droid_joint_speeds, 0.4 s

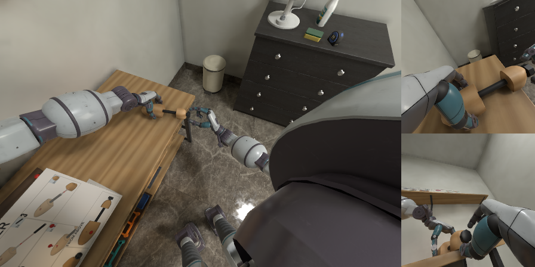R joints 9 23 -14 71 4 62 61, 572 -239 23, 66 75 0, 43 -38 82, 29, tips 21 24 153, 22 92 155, 8 54 92. L joints 86 23 -108 82 57 -28 40, 709 -84 24, -9 -9 -99, -75 66 1, 75, tips 21 -11 153, 30 -105 155, 6 -107 155. Torso joints 533. Base. Camera 127 -32 750, 39 -23 -89, -51 -86 0

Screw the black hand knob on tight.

[0.43, 0.11, -0.06, -0.49, -0.88, 1.02, -1.36, 0.75, 0.000, 0.000, 0.000, 0.000, 0.000, 0.000, 0.000, 0.000, 0.000, 0.00, 0.00, 0.00, 0.00, 0.00, 0.00, 0.00, 0.49, 0.000, 0.000, 0.000, 0.000, 0.000, 0.000, 0.000, 0.000, 0.000, 0.000, 0.000, 0.000, 0.000]
